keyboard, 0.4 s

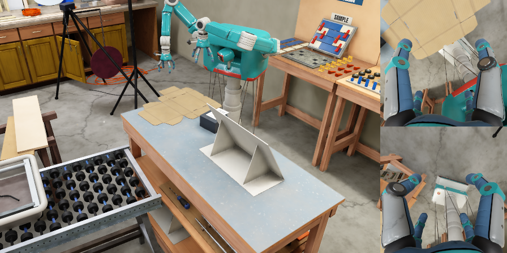R -173 1005 2368, 0 100 0, 89 0 46, 99, tips 0 -56 123, 56 0 123, 0 56 123, -56 0 124. L 80 791 2043, 0 100 0, -82 0 57, 126, tips 0 73 123, 73 0 123, 0 -73 123, -73 0 123. Base. Camera 1067, 0 54 84, 100 0 0

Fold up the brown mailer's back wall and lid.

B 18 5 -10.1
